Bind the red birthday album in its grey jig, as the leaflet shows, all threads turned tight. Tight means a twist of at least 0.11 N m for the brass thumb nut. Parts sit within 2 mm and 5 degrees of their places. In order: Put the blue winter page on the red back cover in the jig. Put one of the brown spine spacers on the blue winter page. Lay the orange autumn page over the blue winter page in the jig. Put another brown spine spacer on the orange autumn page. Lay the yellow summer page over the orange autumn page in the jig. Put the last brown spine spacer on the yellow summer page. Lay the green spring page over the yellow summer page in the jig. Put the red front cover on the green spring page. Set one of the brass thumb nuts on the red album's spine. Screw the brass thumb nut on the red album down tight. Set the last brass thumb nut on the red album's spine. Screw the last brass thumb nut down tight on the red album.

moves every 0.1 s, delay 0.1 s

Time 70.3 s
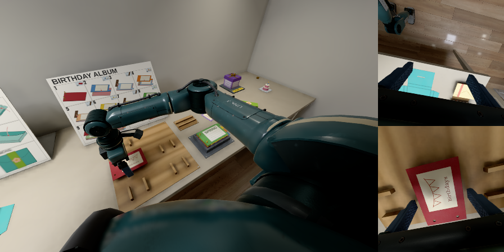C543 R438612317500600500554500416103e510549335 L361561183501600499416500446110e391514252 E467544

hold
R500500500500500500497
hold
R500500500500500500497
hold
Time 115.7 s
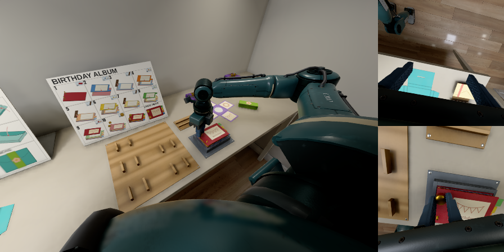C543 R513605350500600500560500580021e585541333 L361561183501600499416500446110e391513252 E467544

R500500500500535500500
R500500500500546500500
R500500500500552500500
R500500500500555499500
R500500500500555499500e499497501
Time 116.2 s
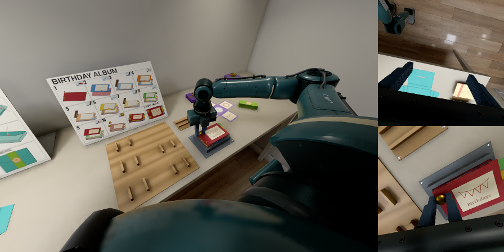C543 R513605350500600500600500507021e585542333 L361561183501600499416500446110e391513252 E467544

R500500500501555499500
R500500500501555499500
R500500500500555499500
R501500500500555500500
R501500500500555500500
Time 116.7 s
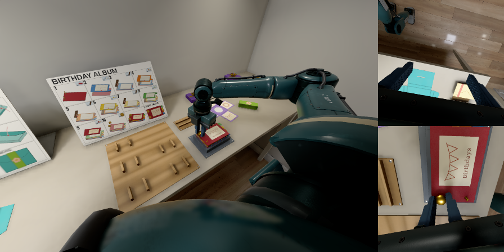C543 R513605350500600500557500418021e585542333 L361561183501600499416500446110e391513252 E467544

R500500500500555499500e499498501
R500500500500555499500
R500500500500555499500
R500500499500555500500
R500500499500555500500
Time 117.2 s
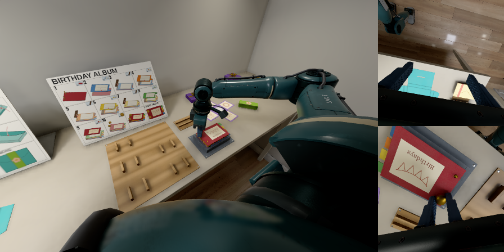C543 R513605350500600500457500410021e585542333 L361561183501600499416500446110e391513252 E467544

R500500499500555500500e500498500
R500500499500555499500
R500500499500555499500
R500500500500555500500
R500500500501556500500
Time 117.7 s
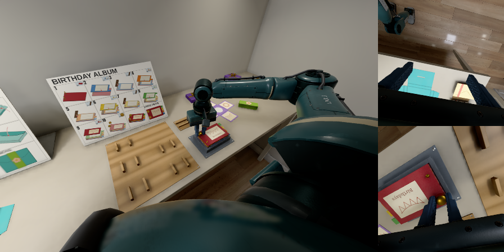C543 R513605350500600500400500490021e585543333 L361562183501600499416500446110e391514252 E467544

R500500500501555500500
R500500500500551499500e499498501
R501500500500544499500
R501500500500526500500
R501500500500509500500
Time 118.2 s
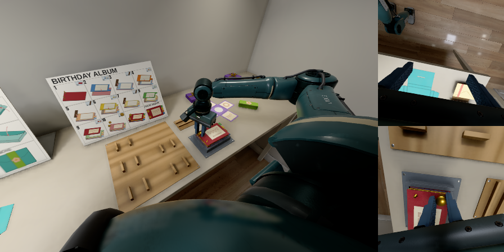C543 R512605350500600500425500566021e585542333 L361561183501600499416500446110e391513251 E467544

hold
hold
R501500500500517499500
R501500500500533499500
R501500500500539500500
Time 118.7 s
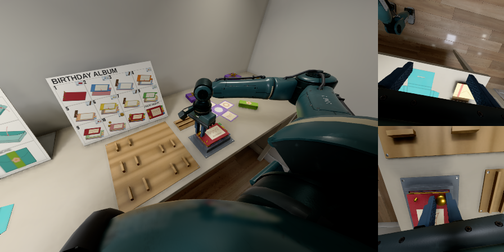C543 R513605350500600500443500582022e585543333 L361561183501600499416500446110e391513251 E467544

R501500499500537500500
R500500499500523500500
R500500500500508500500
R500500500
hold
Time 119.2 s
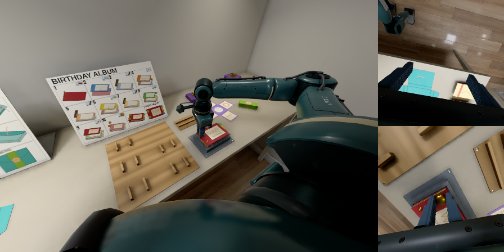C543 R513605350500600500475500597021e585543332 L361561183501600499416500446110e391513252 E467544

R500500500500502500500
R500500500500511500500
R500500500500519500500e498496501
R500500500500514500500
R500500500500506500500
hold
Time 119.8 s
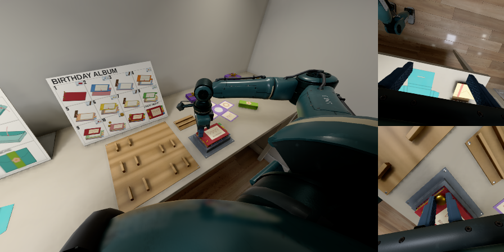C543 R513605350500600500494500600021e585542332 L361561183501600499416500446110e391513251 E467544

hold
R500500499500500499513
hold
hold
hold
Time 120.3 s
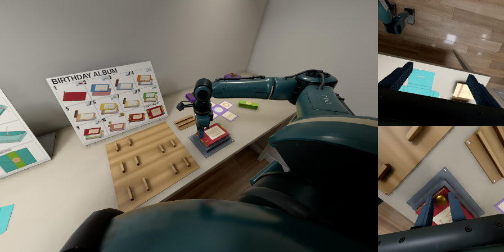C543 R513605350500600500495500600034e585543333 L361561183501600499416500446110e391513252 E467544

hold
hold
R500490500500496501500
R500479501500492501500
R497472502500488500500
R493470504500485499516
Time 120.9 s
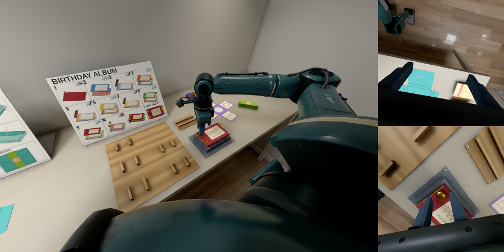C543 R512597350500600500483500599034e585541333 L361561183501600499416500446110e391513252 E467544

R488473508501484497500
R484478511501484495500
R481482513502484494500
R480484514503484493500
R479484514504484493500
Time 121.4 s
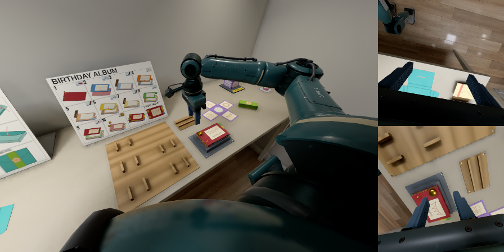C543 R503585356509600504454500589050e572537339 L361561183501600499416500446110e391513252 E467544

R479484515504484494500
R479484515504484495500
R479484515504484495500
R479483515505484495500
R479484515505485495500e477487502
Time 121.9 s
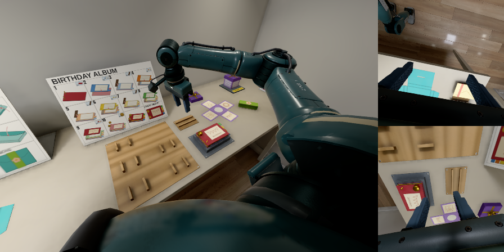C543 R492576364516597516429500571050e556532343 L361561183501600499416500446110e391513252 E467544

R481486513505486496500
R485488511505489497500
R492493506504494498500
R497498502
hold
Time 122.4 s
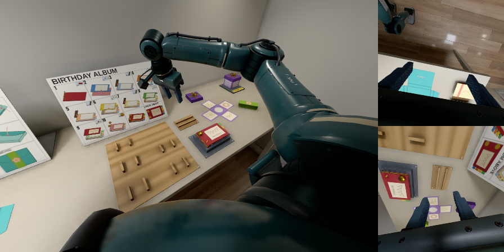C543 R485571369518595525419500558050e549528343 L361561183501600499416500446110e391513252 E467544

hold
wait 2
B500499500
B500497500
B501495500
B501492500
